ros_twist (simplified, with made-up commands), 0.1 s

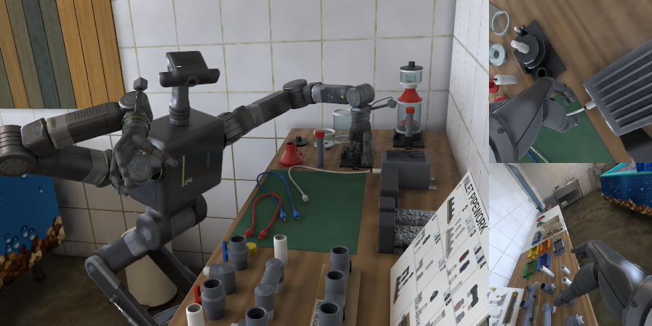R 365 -412 306, 87 -10 -49, -16 -99 -7, 96, tips 15 -12 123, 21 106 124, 4 106 125, -13 107 122, -28 104 102. L 492 429 68, 24 -51 -83, 31 -77 56, 27, tips 15 -26 124, 24 -68 125, 7 -68 125, -10 -41 64, -22 -39 59. Base. Camera 1102 -1052 669, -57 75 -35, 81 58 -7

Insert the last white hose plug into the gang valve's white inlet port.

right_twist: {linear: {x: -0.003, y: 0.003, z: 0.002}, angular: {x: 0.00, y: 0.00, z: 0.00}}
right_gripper: {position: 0.096}
right_thumb: {thumb_x: 0.000, thumb_y: 0.000, thumb_z: 0.000}
right_index: {index_x: 0.000, index_y: 0.000, index_z: 0.000}
right_middle: {middle_x: 0.000, middle_y: 0.000, middle_z: 0.000}
right_ring: {ring_x: 0.000, ring_y: 0.000, ring_z: 0.000}
right_little: {little_x: 0.000, little_y: 0.000, little_z: 0.000}
left_twist: {linear: {x: -0.120, y: -0.086, z: 0.077}, angular: {x: 0.18, y: -0.09, z: -0.34}}
left_gripper: {position: 0.026}
left_thumb: {thumb_x: 0.000, thumb_y: 0.000, thumb_z: 0.000}
left_index: {index_x: 0.000, index_y: 0.000, index_z: 0.000}
left_middle: {middle_x: 0.000, middle_y: 0.000, middle_z: 0.000}
left_ring: {ring_x: 0.000, ring_y: 0.000, ring_z: 0.000}
left_little: {little_x: 0.000, little_y: 0.000, little_z: 0.000}
cmd_vel: {linear: {x: 0.000, y: 0.000}, angular: {z: 0.00}}
